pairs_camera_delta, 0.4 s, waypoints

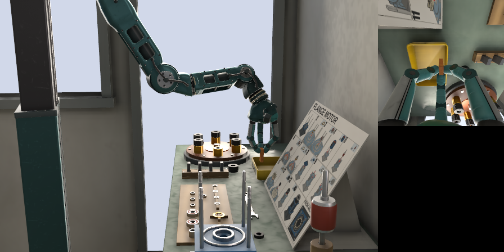R 237 73 1486, 1 97 23, -86 -11 49, 5, tips 0 -12 152, 11 6 151, -7 4 150. Camera 505, -2 -97 -23

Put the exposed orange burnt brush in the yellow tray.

position x=+18 y=+8 z=-18 rotation rx=-0.1 ry=+0.1 rz=-0.4 grip=-5 thumb thumb_x=+0 thumb_y=+10 thumb_z=-5 index index_x=-12 index_y=-9 index_z=-7 middle middle_x=+8 middle_y=-4 middle_z=-5
